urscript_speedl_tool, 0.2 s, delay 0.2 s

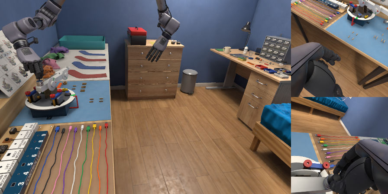R -511 342 830, 3 100 0, 78 -3 -62, 12, tips 16 29 125, 21 57 125, 5 55 125, -12 43 56, -28 40 51. L 58 300 1216, -36 81 47, 40 -32 86, 96, tips 15 12 123, 26 -105 124, 5 -106 125, -16 -106 122, -40 -102 103. Base. Camera 568, 2 46 89, 100 -5 0

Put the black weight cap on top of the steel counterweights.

speedl(in_tool([0.001, 0.016, 0.006, 0.00, 0.00, 0.00]), a=5) # right
rq_move(255) # right
set_thumb([0.000, 0.000, 0.000]) # right
set_index([0.000, 0.000, 0.000]) # right
set_middle([0.000, 0.000, 0.000]) # right
set_ring([0.000, 0.000, 0.000]) # right
set_little([0.000, 0.000, 0.000]) # right
speedl(in_tool([0.000, 0.000, 0.000, 0.00, 0.00, 0.00]), a=5) # left
rq_move(0) # left
set_thumb([0.000, 0.000, 0.000]) # left
set_index([0.000, 0.000, 0.000]) # left
set_middle([0.000, 0.000, 0.000]) # left
set_ring([0.000, 0.000, 0.000]) # left
set_little([0.000, 0.000, 0.000]) # left
set_base([0.000, 0.000, 0.00])
